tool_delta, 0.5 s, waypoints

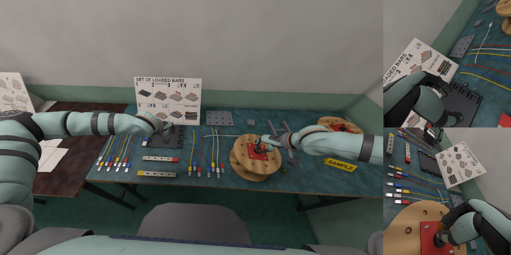R 302 491 287, 1 100 0, -59 0 80, 6, tips 13 30 105, 20 47 105, 6 50 106. L -107 490 366, 0 100 0, -39 0 -92, 40, tips 13 -13 105, 20 -65 105, 6 -66 105. Base. Head 3 49. Camera 663, 0 76 65, 100 0 0

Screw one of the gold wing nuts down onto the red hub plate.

R515510530500501487494t499506498i500498499m499495498 L500500500500500500501t500500500i500500500m500500500 B500500500
